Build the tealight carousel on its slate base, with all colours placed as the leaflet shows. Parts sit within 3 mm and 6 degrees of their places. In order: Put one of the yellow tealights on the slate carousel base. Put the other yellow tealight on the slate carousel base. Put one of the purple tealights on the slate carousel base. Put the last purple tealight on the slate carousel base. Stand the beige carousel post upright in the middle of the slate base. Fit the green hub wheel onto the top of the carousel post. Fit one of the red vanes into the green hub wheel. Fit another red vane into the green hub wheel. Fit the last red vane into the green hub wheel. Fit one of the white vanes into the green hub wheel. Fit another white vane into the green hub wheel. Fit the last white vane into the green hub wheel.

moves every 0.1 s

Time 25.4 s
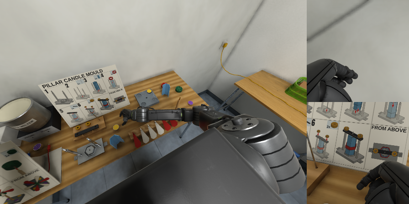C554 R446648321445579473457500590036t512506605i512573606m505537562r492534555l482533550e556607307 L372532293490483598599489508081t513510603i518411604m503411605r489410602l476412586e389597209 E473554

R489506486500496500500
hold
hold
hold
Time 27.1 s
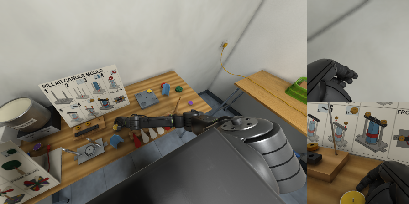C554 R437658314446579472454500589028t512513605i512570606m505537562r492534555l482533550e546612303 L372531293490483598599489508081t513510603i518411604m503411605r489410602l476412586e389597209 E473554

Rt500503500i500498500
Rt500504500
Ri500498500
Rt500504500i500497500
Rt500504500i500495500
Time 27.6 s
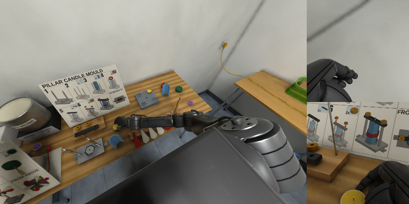C554 R437658314446579472454500589023t512517605i512568606m505537562r492534555l482533550e546612303 L372531293490483598599489508081t513510603i518411604m503411605r489410602l476412586e389597209 E473554

Rt500504500i500495500
Rt500500499i500498500
Rt501505499i501494499
Rt501509498i501489498m500500497r500500498l500500498
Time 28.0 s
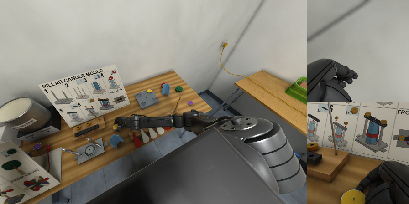C554 R437658314446579472454500589020t513518604i513565606m505537562r492534555l482533550e546612303 L372531293490483598599489508081t513510603i518411604m503411605r489410602l476412586e389597209 E473554

Rt501513497i501487497
Ri501488498r500500498l501500498
Rt501513497m500500497r500500498l501501498
R501498500t501511498i502490498r500500498
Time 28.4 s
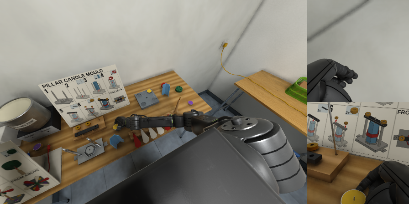C554 R437658314446579472454500589019t513519604i512564605m505537558r492534552l483534547e546612303 L372531293490483598599489508081t513510603i518411604m503411605r489410602l476412586e389597209 E473554

R501496500t500509498m500500497r500500498l500500498
R504491502i501491499m500500497r500500498l500500498
R510484506t500508499r500500498
R520480514500504501500i500492499m500500498r500500498l500500498
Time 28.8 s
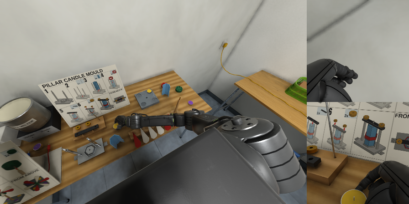C554 R439655315446579472454500589020t512518604i513564605m505537555r492534550l482534545e548611304 L372531293490483598599489508081t513510603i518411604m503411605r489410602l476412586e389597209 E473554

R533478525500511501500m500501498
R544481532500518500500t501508499i501493499m500501499r499501499l500501499e536493499
R550484536500522500500
R552488538500524500500t501507499
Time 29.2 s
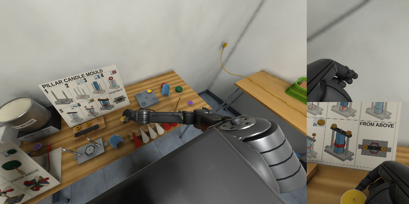C554 R452649326441579482471500596020t512518605i513564605m505538554r491535549l482535544e558609304 L372532293490483598599489508081t513510603i518411604m503411605r489410602l476412586e389597209 E473554

R552491538500526500500
R552492538500526500500m500500501e530496490
R552493538500527500500e527495492
R553495538500526500500e525494493
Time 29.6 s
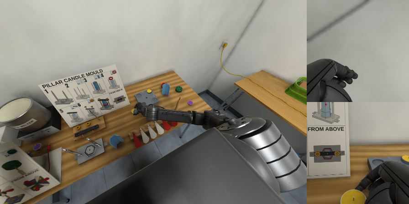C554 R468647339438579500500500600020t513518605i513564605m505538555r491535549l482535544e568607301 L372532293490483598599489508081t513510603i518411604m503411605r489410602l476412586e389597209 E473554

R552495538500527500500e522495493
R550497536501524500500e519494494
R544499533501520500500
R535502526501514500500
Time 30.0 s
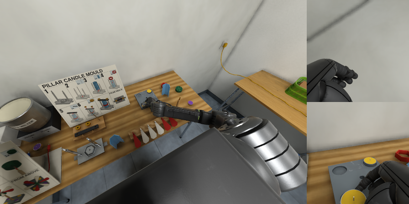C554 R484646351440578515525500597020t513518605i513564605m505538555r491535549l482535544e575605299 L372531293490483598599489508081t513510603i518411604m503411605r489410602l476412586e389597209 E473554

R523504517
R513504509
hold
hold
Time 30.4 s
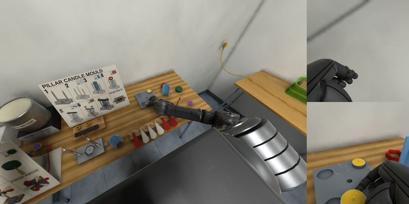C554 R488647355441578518530500596020t513518605i513564605m505538555r491535549l482535544e578604298 L372532293490483598599489508081t513510603i518411604m503411605r489410602l476412586e389597209 E473554

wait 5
R500499499
hold
hold
R497500500
R492501501
R483503504
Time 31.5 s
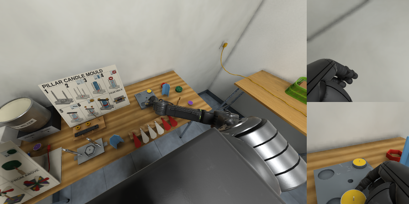C554 R487647355441578518530500596020t513518605i513564605m505538555r491535549l482535544e577605298 L372531293490483598599489508081t513510603i518411604m503411605r489410602l476412586e389597209 E473554

R477505507
R477508507
R483510505
R491508502
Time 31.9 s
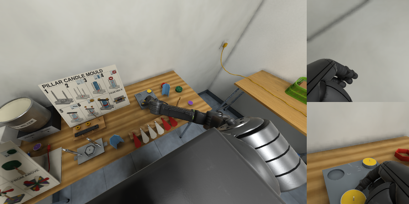C554 R480650357441578518530500596020t513518605i513564605m505538555r491535549l482535544e570608299 L372532293490483598599489508081t513510603i518411604m503411605r489410602l476412586e389597209 E473554

R497506500
R500504499
R501504499
R501503499t502508498i500493499
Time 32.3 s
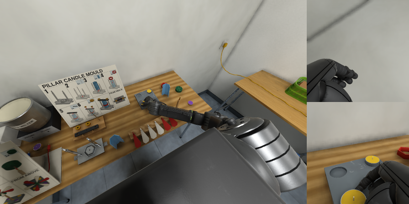C554 R479652358441578518530500596020t513518605i513564605m505538555r491535549l482535544e568609299 L372531293490483598599489508081t513510603i518411604m503411605r489410602l476412586e389597209 E473554

R501503500
R501503500
R501503500
R501503499
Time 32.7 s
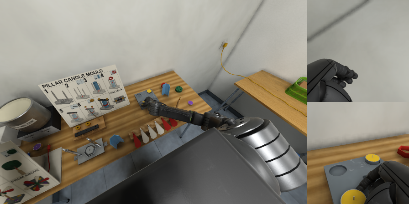C554 R479653358441578518530500596020t514519604i512564605m505538555r491535549l482535544e568609299 L372532293490483598599489508081t513510603i518411604m503411605r489410602l476412586e389597209 E473554

Rt500507499
R501501499
hold
hold
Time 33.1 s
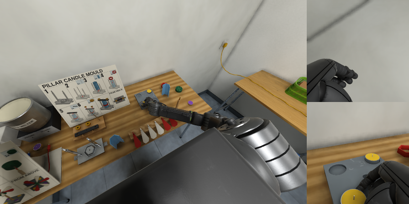C554 R479653358441578519530500595020t514519604i512565605m505538555r491535549l482535544e568610298 L372532293490483598599489508081t513510603i518411604m503411605r489410602l476412586e389597209 E473554

R501500499t499511498i502488498
R502500499t499509499i501490499
Rt499503500i500497500e501498503
Rt500499500i499501500
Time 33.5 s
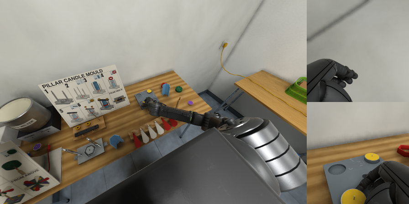C554 R479654358441578518530500595020t514519605i512565605m505538555r491535549l482535544e568609298 L372532293490483598599489508081t513510603i518411604m503411605r489410602l476412586e389597209 E473554

R501499499t501498500i500501500
Rt500498500i500502500
Rt500497500i500503500
Rt500496500i500504500
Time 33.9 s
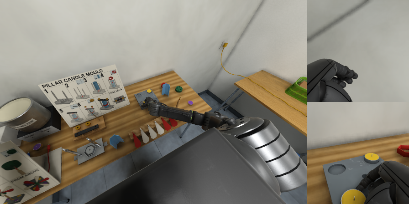C554 R480653357441578519530500595023t514517605i512567605m505538555r491535549l482535544e568609299 L372531293490483598599489508081t513510603i518411604m503411605r489410602l476412586e389597209 E473554

hold
Rt499495500i500501500m500499503r500500502l500499502
Ri500499500m500499505l500498503
Rm500499506r500499505l500499502
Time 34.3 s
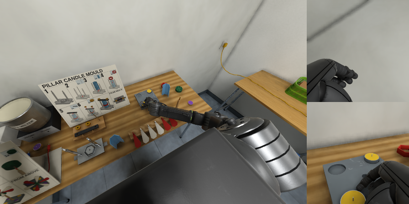C554 R480653357441578519530500595029t514512605i512570605m505537557r491535550l482534546e568609299 L372531293490483598599489508081t513510603i518411604m503411605r489410602l476412586e389597209 E473554

Rl501498503
Rt499499500m500500503r500499504l501499502
Rr500500502l501499502
hold
Rr500500501l500500501
hold
R501498499l500501501
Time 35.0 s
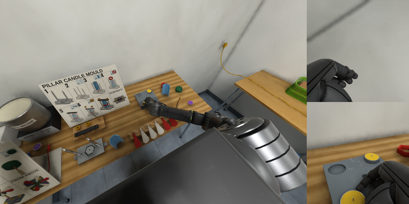C554 R480653357441578519530500595030t513510605i512569606m505537562r492534555l482532549e568609299 L372531293490483598599489508081t513510603i518411604m503411605r489410602l476412586e389597209 E473554

R501494499
R503486497500501500500t500496500i501503500
R506475495
R515467487500505500500
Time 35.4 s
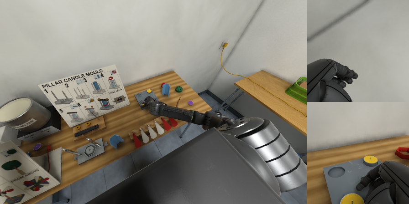C554 R480650357441578519530500595034t513508605i513571606m505537562r492534556l482533550e570608299 L372531293490483598599489508081t513510603i518411604m503411605r489410602l476412586e389597209 E473554

R528463477500509500500e526490495
R540467465500514500500e532490487
R549475457500517500500e536491480
R552485452499519500500e530507454
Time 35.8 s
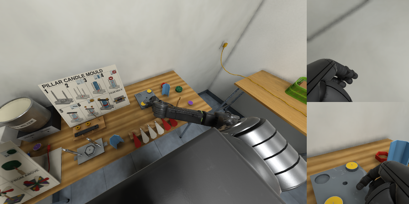C554 R491639348444578526542500591035t513506605i513572606m505537562r492534556l482533550e579605296 L372531293490483598599489508081t513510603i518411604m503411605r489410602l476412586e389597209 E473554

R553492451499520500500e518527417
R558497454500521500500e511531395
R563500458500522499500e510519394
R568501466501523499500e510504404
